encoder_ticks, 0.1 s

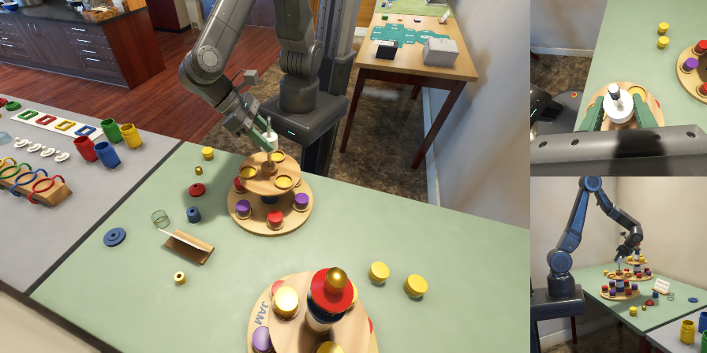R joints -11 33 91 41 77 53, 422 168 240, -35 59 -73, 86 51 0, 41. Torso joints 458. Base. Camera 799 498 626, -51 -48 -72, -66 75 -3
1921,2427,3088,2520,2921,2651,41,458,0,0,2048

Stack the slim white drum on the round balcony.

1921,2469,3101,2529,2877,2612,32,458,0,0,2048
